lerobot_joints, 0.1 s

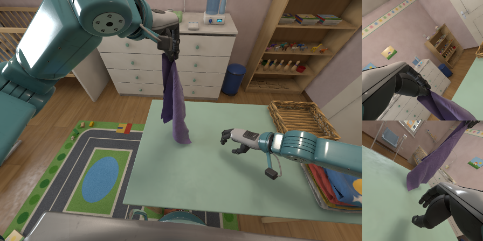R joints 64 66 -91 124 40 -27 28, 406 -161 881, 13 16 -98, 62 76 21, 35, tips 15 22 125, 21 72 126, 4 72 125. L joints 84 29 -53 121 44 -93 53, 510 63 1184, 32 -11 -94, -88 32 -34, 0, tips 13 -42 126, 24 -48 125, 4 -51 127. Torso joints 325. Base. Camera 137 6 1374, 61 5 -79, 9 -100 0
{"right_j1.pos": 64.5, "right_j2.pos": 65.7, "right_j3.pos": -91.3, "right_j4.pos": 124.4, "right_j5.pos": 39.6, "right_j6.pos": -26.5, "right_j7.pos": 27.8, "right_grip.pos": 36, "right_thumb_x.pos": 15.4, "right_thumb_y.pos": 22.3, "right_thumb_z.pos": 124.6, "right_index_x.pos": 20.8, "right_index_y.pos": 72.0, "right_index_z.pos": 125.8, "right_middle_x.pos": 4.0, "right_middle_y.pos": 71.8, "right_middle_z.pos": 125.4, "left_j1.pos": 83.7, "left_j2.pos": 28.9, "left_j3.pos": -52.8, "left_j4.pos": 121.1, "left_j5.pos": 44.0, "left_j6.pos": -93.1, "left_j7.pos": 52.9, "left_grip.pos": 0, "left_thumb_x.pos": 13.0, "left_thumb_y.pos": -41.6, "left_thumb_z.pos": 125.6, "left_index_x.pos": 23.9, "left_index_y.pos": -47.6, "left_index_z.pos": 124.8, "left_middle_x.pos": 3.7, "left_middle_y.pos": -51.2, "left_middle_z.pos": 126.6, "t1.pos": 325.2, "forward.pos": 0.0, "left.pos": 0.0, "turn_left.pos": 0.0}

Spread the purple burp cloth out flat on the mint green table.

{"right_j1.pos": 64.4, "right_j2.pos": 65.7, "right_j3.pos": -91.3, "right_j4.pos": 124.4, "right_j5.pos": 39.6, "right_j6.pos": -26.5, "right_j7.pos": 27.8, "right_grip.pos": 36, "right_thumb_x.pos": 15.5, "right_thumb_y.pos": 22.0, "right_thumb_z.pos": 124.6, "right_index_x.pos": 20.8, "right_index_y.pos": 71.9, "right_index_z.pos": 125.8, "right_middle_x.pos": 3.9, "right_middle_y.pos": 71.6, "right_middle_z.pos": 125.3, "left_j1.pos": 83.7, "left_j2.pos": 28.9, "left_j3.pos": -52.8, "left_j4.pos": 121.1, "left_j5.pos": 44.0, "left_j6.pos": -93.1, "left_j7.pos": 52.9, "left_grip.pos": 0, "left_thumb_x.pos": 17.4, "left_thumb_y.pos": -66.1, "left_thumb_z.pos": 116.3, "left_index_x.pos": 19.5, "left_index_y.pos": -34.3, "left_index_z.pos": 118.3, "left_middle_x.pos": 4.7, "left_middle_y.pos": -41.1, "left_middle_z.pos": 121.6, "t1.pos": 325.2, "forward.pos": 0.0, "left.pos": -0.1, "turn_left.pos": 0.0}
